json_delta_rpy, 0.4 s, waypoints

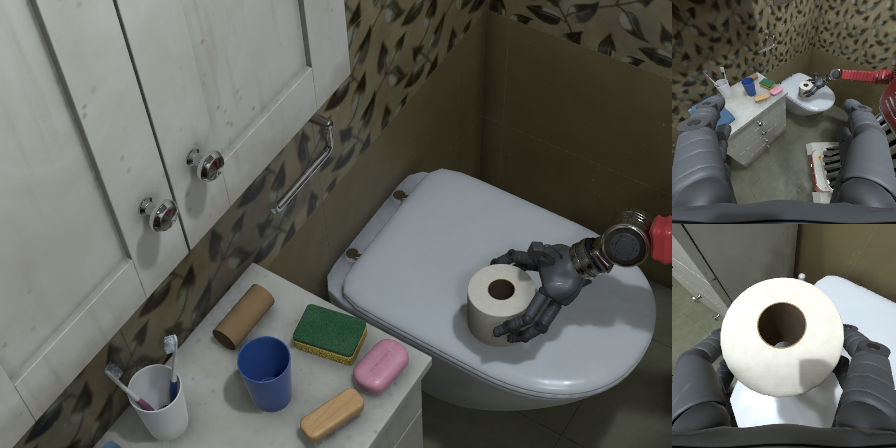R 302 -519 105, 76 -11 -64, -12 -99 3, 92, tips 18 -56 148, 18 52 148, -18 53 147, -18 -54 147. L 471 88 606, 0 -90 -43, -100 2 -5, 126, tips 18 74 147, 18 -74 147, -18 -74 147, -18 74 147. Camera 638 432 1614, -6 -61 -79, -98 18 -7

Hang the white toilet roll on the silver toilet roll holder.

{"right": {"position": {"x": 82.2, "y": 13.8, "z": 121.9}, "rotation": {"roll": -19.2, "pitch": 10.3, "yaw": -6.9}, "grip": 0.61, "thumb": {"thumb_x": 0.0, "thumb_y": 2.5, "thumb_z": 0.3}, "index": {"index_x": 0.0, "index_y": -7.5, "index_z": 0.0}, "middle": {"middle_x": 0.0, "middle_y": -9.7, "middle_z": 0.2}, "ring": {"ring_x": 0.0, "ring_y": 11.7, "ring_z": 0.4}}, "left": {"position": {"x": 0.3, "y": 0.3, "z": -0.3}}}
